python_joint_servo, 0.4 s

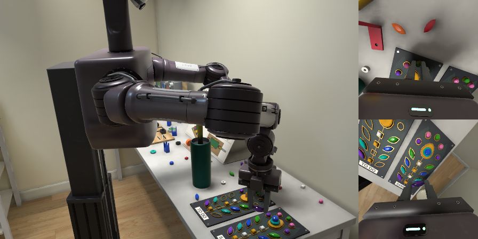R joints 96 39 -113 108 -71 -1 95, 432 -161 919, 0 0 -100, 89 -46 0, 33. L joints 80 15 -110 75 -66 -4 9, 494 58 824, 1 0 -100, 61 -79 1, 13. Torso joints 779. Base. Camera 226 -892 1460, -2 94 -33, 100 0 -5
right.servo_j([1.678, 0.688, -1.970, 1.883, -1.232, -0.022, 1.651])
right.gripper.move(0.033)
left.servo_j([1.404, 0.259, -1.921, 1.315, -1.147, -0.068, 0.154])
left.gripper.move(0.013)
torso.move(0.779)
base.move(0.000, 0.000, 0.000)

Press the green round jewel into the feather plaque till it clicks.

right.servo_j([1.679, 0.683, -1.969, 1.869, -1.233, -0.013, 1.643])
right.gripper.move(0.000)
left.servo_j([1.376, 0.243, -1.937, 1.275, -1.121, -0.067, 0.133])
left.gripper.move(0.000)
torso.move(0.778)
base.move(0.000, 0.000, -0.001)
